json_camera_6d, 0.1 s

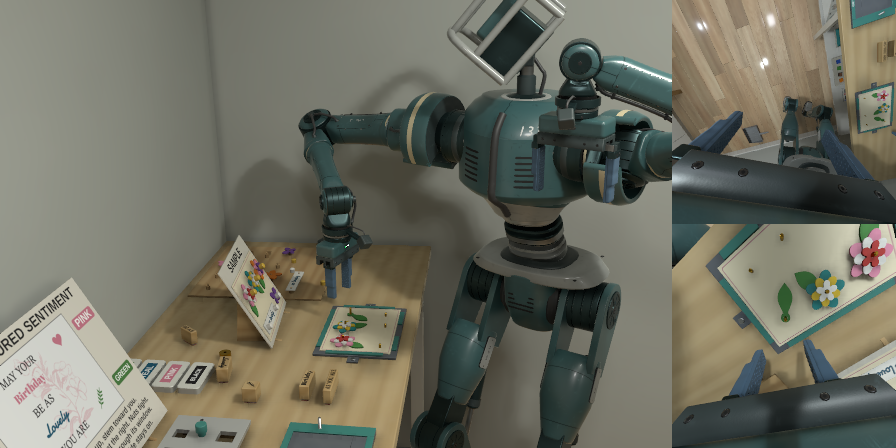R 7 145 1803, 3 94 34, -52 31 -79, 53. L 388 -58 1295, 4 94 33, -76 -18 62, 110. Base. Camera 790, -4 -94 -33
{"right": {"position": [0.007, 0.145, 1.803], "rotation": [0.851, 0.152, -0.503, -0.524, 0.306, -0.795], "gripper": 0.053}, "left": {"position": [0.388, -0.058, 1.295], "rotation": [-0.647, 0.273, -0.712, -0.762, -0.183, 0.622], "gripper": 0.110}, "base": [0.000, 0.000, 0.000]}

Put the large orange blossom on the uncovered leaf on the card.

{"right": {"position": [-0.022, 0.132, 1.834], "rotation": [0.921, 0.099, -0.376, -0.388, 0.324, -0.863], "gripper": 0.061}, "left": {"position": [0.388, -0.058, 1.295], "rotation": [-0.647, 0.272, -0.712, -0.762, -0.183, 0.622], "gripper": 0.110}, "base": [0.000, 0.000, 0.000]}
